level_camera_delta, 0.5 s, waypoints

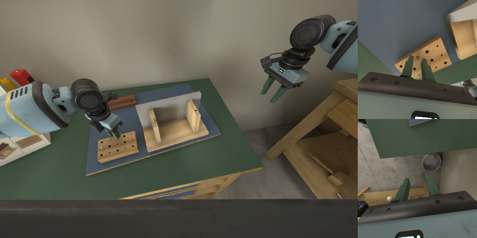R 340 328 392, -1 100 0, -32 -1 95, 40. L -263 456 301, 0 100 0, 90 0 -44, 21. Base. Head 0 50. Camera 532, 0 77 64, 100 0 0

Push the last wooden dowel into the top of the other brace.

R500500500 L500513500501500500500
